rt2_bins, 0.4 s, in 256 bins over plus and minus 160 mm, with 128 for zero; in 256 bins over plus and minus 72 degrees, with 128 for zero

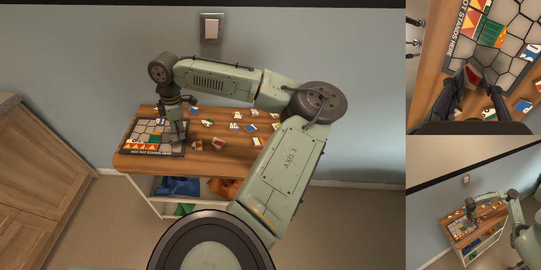R 620 155 911, -1 0 -100, 89 45 -1, 40. Base. Camera 234 10 1341, 66 8 -75, 12 -99 0

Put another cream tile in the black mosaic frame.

0 127 136 122 128 128 128 180 128 128 128
